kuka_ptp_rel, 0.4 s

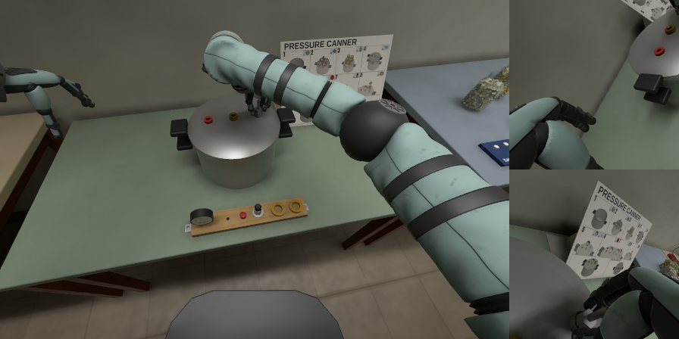R joints 94 13 -60 56 89 -134 149, 627 -8 213, 0 0 -100, 68 -74 0, 23, tips 12 22 105, 18 57 105, 3 57 106. L joints 87 108 -68 119 110 -65 46, 477 362 311, 0 0 -100, -99 17 0, 79, tips 13 6 105, 18 -85 106, 3 -85 105. Torso joints 206. Base. Head 0 45. Camera 162 3 577, 57 0 -82, 0 -100 0

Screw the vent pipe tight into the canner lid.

R: PTP_REL {A1 -6.96, A2 12.92, A3 2.46, A4 20.16, A5 -12.81, A6 28.33, A7 -46.41}
R: GRIP(22.4)
L: PTP_REL {A1 0.03, A2 0.19, A3 0.03, A4 -0.11, A5 0.27, A6 0.06, A7 -0.34}
L: GRIP(79.1)
SET_torso({t1 -0.8})
